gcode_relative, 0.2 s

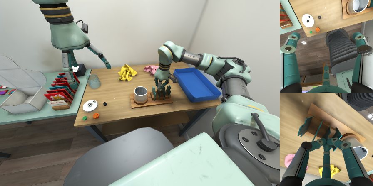R 452 -335 118, 1 0 -100, 26 97 0, 3, tips 0 -10 147, 9 5 146, -6 5 147. L 452 30 350, 0 0 -100, 0 -100 0, 142, tips 0 82 147, 71 -41 147, -71 -41 147. Camera 98 -34 554, 61 -27 -74, -40 -91 0

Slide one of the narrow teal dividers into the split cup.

T1 G91 G1 X0.0 Y0.0 Z0.0 A0.0 B0.0 C0.0 S32.6
T1 M100 (thumb) 0.0 17.5 -14.2
T1 M100 (index) -19.7 -11.7 -19.5
T1 M100 (middle) 19.8 -11.6 -21.1
